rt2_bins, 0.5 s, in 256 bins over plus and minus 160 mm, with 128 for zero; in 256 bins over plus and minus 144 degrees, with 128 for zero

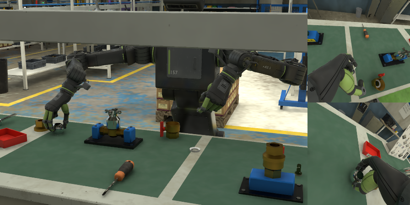R 537 -408 907, 0 0 -100, 87 -49 0, 40, tips 15 19 124, 24 74 125, 6 74 125, -9 40 59, -21 40 54. L 505 156 1030, -26 -66 -71, -92 -5 38, 29, tips 16 -17 107, 16 -77 108, 6 -43 75, -10 -40 66, -22 -39 60. Base. Camera 1931 449 1410, -92 -30 -24, -31 95 0

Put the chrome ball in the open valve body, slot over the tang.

0 121 163 169 128 128 132 188 128 128 128 128 128 128 128 128 128 127 129 127 128 129 127 128 128 128 128 128 128 179 128 128 128 128 128 128 128 128 128 128 128 128 128 128 128 128 128 128
